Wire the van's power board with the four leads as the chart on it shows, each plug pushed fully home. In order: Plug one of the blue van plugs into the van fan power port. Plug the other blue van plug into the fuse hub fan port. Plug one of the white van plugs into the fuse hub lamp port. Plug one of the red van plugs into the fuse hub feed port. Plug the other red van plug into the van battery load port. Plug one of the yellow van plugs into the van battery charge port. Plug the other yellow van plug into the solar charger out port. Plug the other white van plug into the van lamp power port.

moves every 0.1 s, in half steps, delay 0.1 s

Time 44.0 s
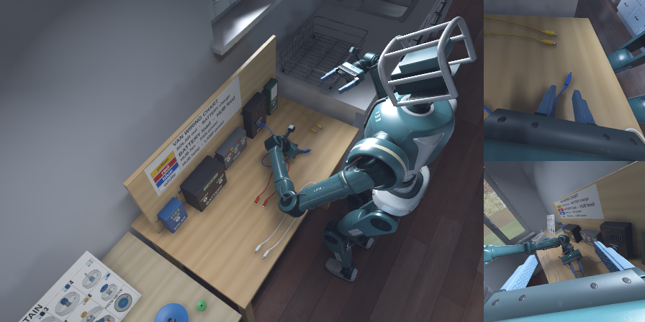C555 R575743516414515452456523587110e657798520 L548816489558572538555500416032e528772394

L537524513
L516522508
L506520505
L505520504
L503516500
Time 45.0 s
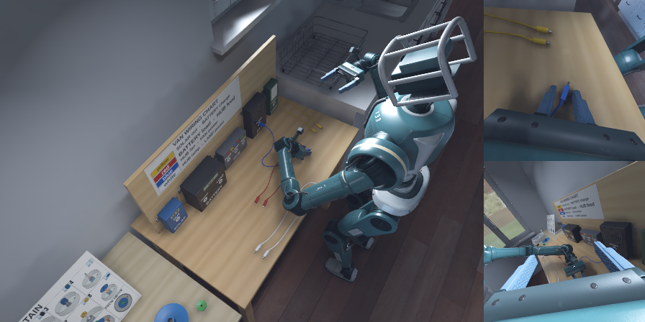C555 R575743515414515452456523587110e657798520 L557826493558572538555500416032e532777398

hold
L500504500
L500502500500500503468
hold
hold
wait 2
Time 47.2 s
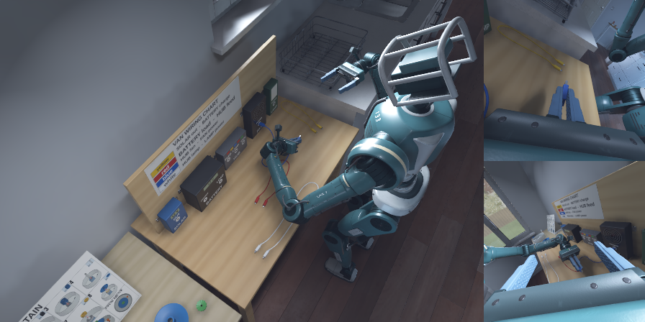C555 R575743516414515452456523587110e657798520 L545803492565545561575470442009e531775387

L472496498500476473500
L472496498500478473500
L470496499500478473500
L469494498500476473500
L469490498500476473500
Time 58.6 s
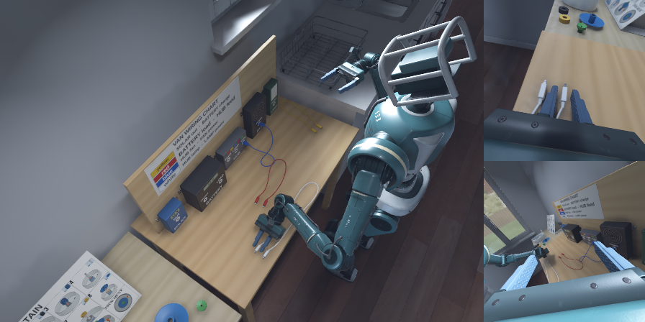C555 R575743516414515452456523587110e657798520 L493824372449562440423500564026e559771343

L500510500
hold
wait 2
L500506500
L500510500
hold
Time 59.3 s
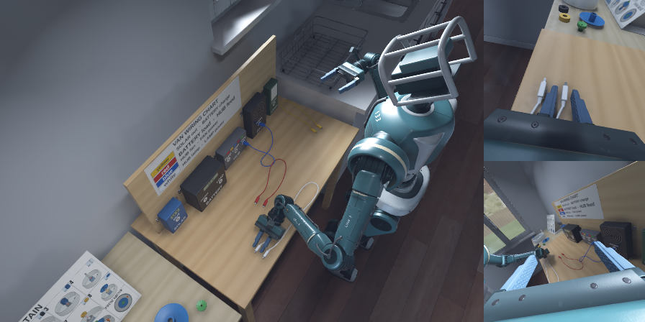C555 R576743516414515452456523587110e657798520 L493826372449561440423500564026e559772344

hold
hold
L500508500
L500504500503500498474
hold
hold
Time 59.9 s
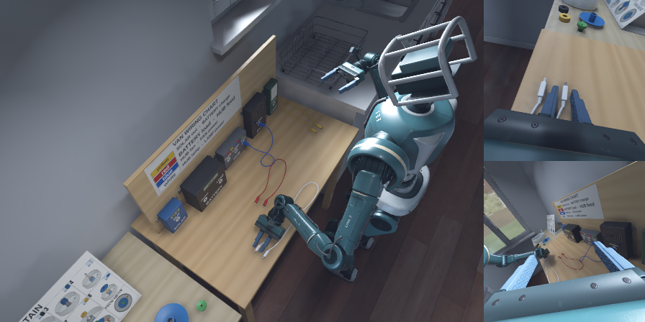C555 R575743516414515452456523587110e657798519 L493826372450562440423500564019e559772344

hold
hold
hold
L498500501
L499482508506502501500
L497460517508504501500
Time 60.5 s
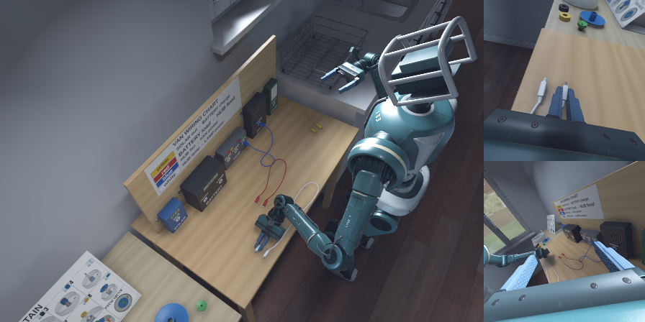C555 R575743516414515452456523587110e657798520 L493826373450563440424500564009e559772344

L497446530514508502500
L494444544520514503500
L494446556525518504500
L494450564530520503500
L494460566530520503500
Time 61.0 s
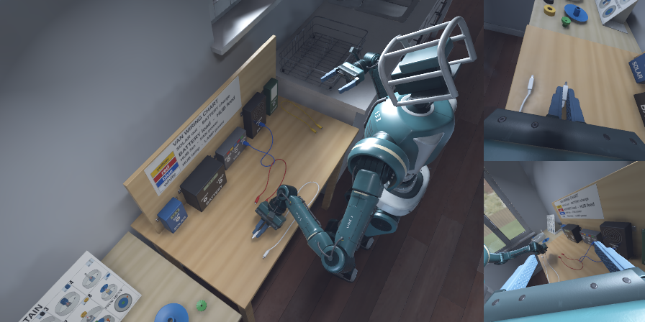C555 R575743516414515452456523587110e657798520 L492811384442570459432485571009e558766340

L492468567531520505500
L494480566531522505500e510506497
L496490567532522504500
L495496568532520504500
L496498570531520505500
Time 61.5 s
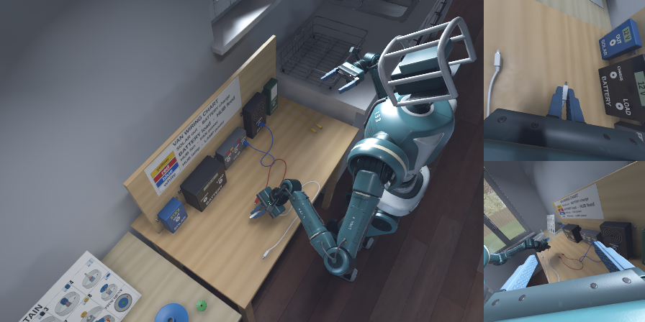C555 R575743516414515452456523587110e657798520 L491805402435575492447462575009e560766339

L496500570531522505500
L496498570532522504500
L496498567532522504500
L498498566531522505500
L499498567531522505500
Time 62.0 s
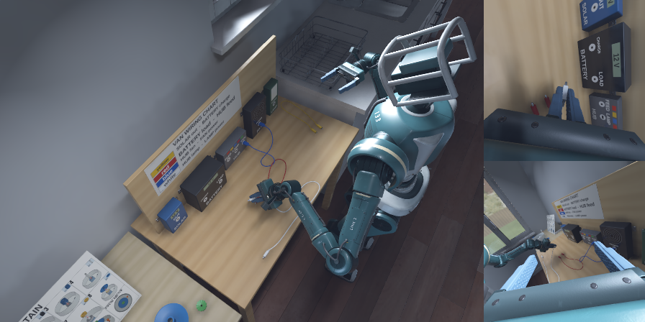C555 R575743516414515452456523587110e657798520 L490805420433570526463438570009e562769340

L498496568532520504500
L496496567531520502500e502518513
L499496567530522503500
L501494566531522505500
L501494566532522504500
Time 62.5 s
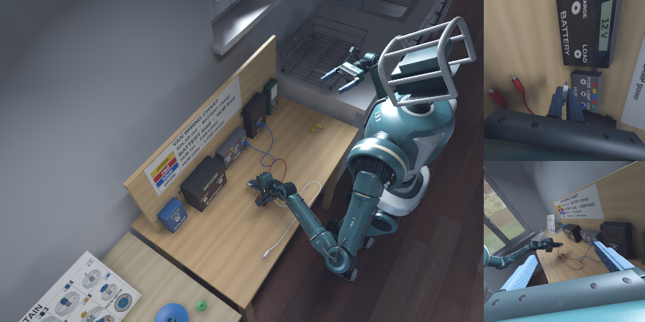C555 R575743516414515452456523587110e657798520 L489803439439555557478419555009e563773343

L499494567532522504500
L501494566531520505500
L502494565531520505500
L502494565531522505500
L500496564532522504500
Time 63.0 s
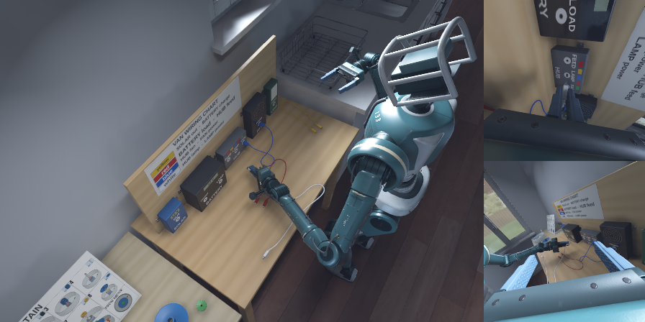C555 R575743516414515452456523587110e657798520 L490802457451532581490406531009e556775348

L500498562531520502500
L497504557527520503500
L493512555525518504500
L486520549520516503500
L481526548516512501500
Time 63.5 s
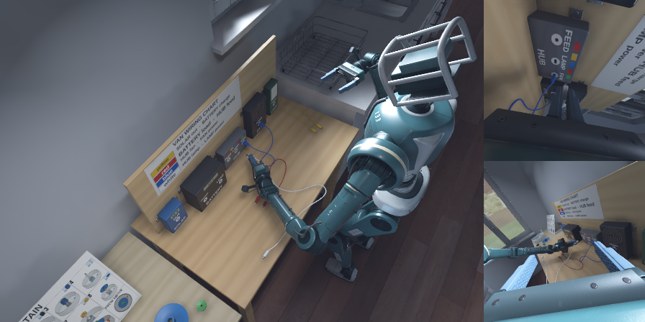C555 R575743516414515452456523587110e657798520 L489803473466507594497400506009e540770358

L469528542510506500500
L464528536
L475518520500500500500
hold
L499502498500500500500
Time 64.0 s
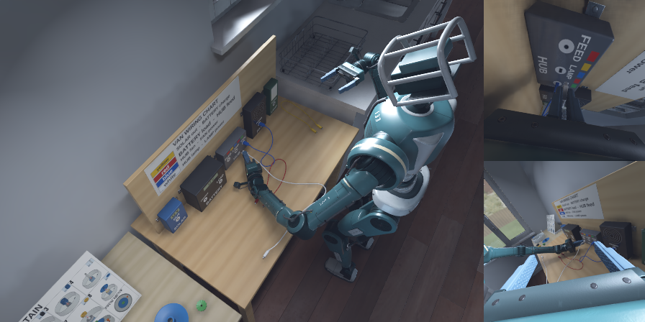C555 R575743516414515452456523587110e657798520 L482809482470501595498400501009e533772372

hold
hold
hold
hold
L492508506
L484516512498500501500
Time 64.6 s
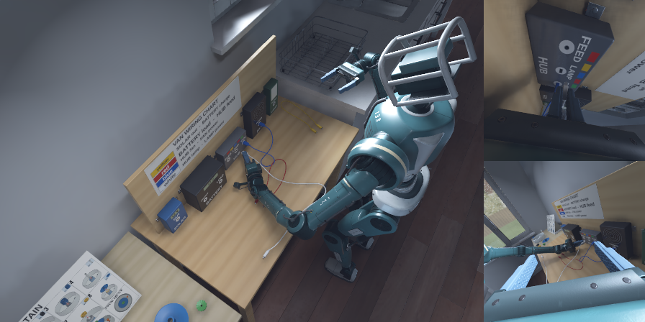C555 R575743516414515452456523587110e657798520 L481809481470501595498400500009e533772372

L480518517
L482516516
L484510512
L489504508
L489500505
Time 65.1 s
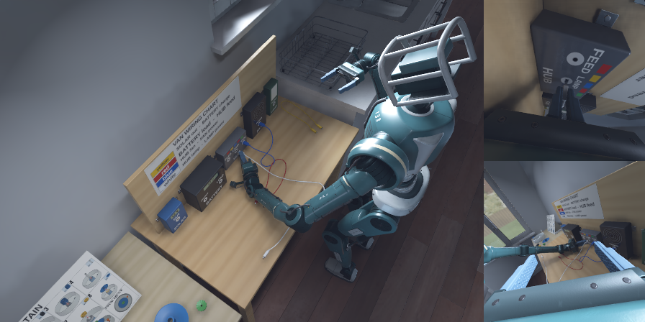C555 R575743516414515452456523587110e657798520 L477813485470501595498400501009e531774380

L490500507
L487502507
L487502509
L481502511
L479502512
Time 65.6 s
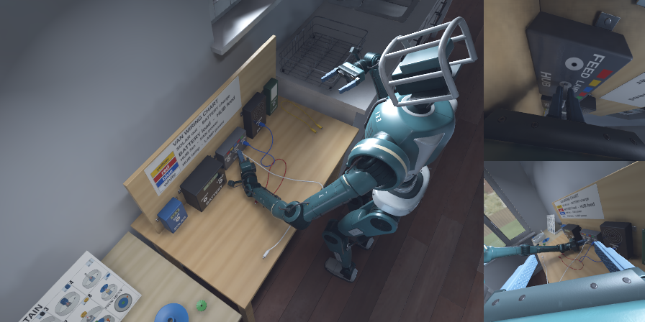C555 R576743515414515452456523587110e657798520 L475812486471501596499400501009e530773382

L481502511
L487502507
L492502503
L500500500
L502500499
